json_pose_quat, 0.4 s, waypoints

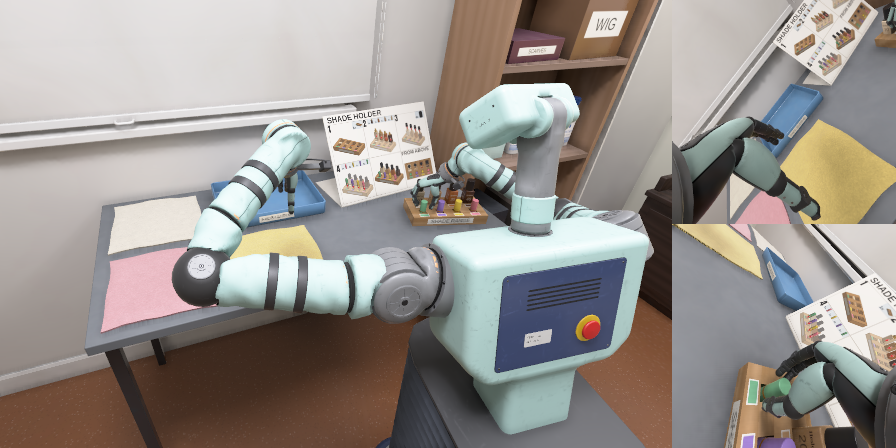R 616 -88 64, 0 0 -100, 65 76 0, 31, tips 13 17 105, 18 60 106, 4 61 106. L 450 364 231, 0 0 -100, -100 0 0, 81, tips 13 10 103, 18 -89 104, 3 -89 105. Base. Camera -341 476 707, 79 -23 -56, -25 -97 4
{"right": {"position": [0.616, -0.088, 0.064], "rotation": [0.001, 0.349, 0.937, -0.002], "gripper": 0.031, "thumb": [0.013, 0.017, 0.105], "index": [0.018, 0.060, 0.106], "middle": [0.004, 0.061, 0.106]}, "left": {"position": [0.450, 0.364, 0.231], "rotation": [0.001, 0.707, -0.707, 0.000], "gripper": 0.081, "thumb": [0.013, 0.010, 0.103], "index": [0.018, -0.089, 0.104], "middle": [0.003, -0.089, 0.105]}, "base": [0.000, 0.000, 0.000]}

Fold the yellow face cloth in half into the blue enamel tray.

{"right": {"position": [0.616, -0.087, 0.067], "gripper": 0.040, "thumb": [0.013, 0.013, 0.105], "index": [0.018, 0.067, 0.105], "middle": [0.004, 0.067, 0.105]}, "left": {"rotation": [0.000, 0.707, -0.707, 0.000]}, "base": [0.000, 0.001, 0.001]}
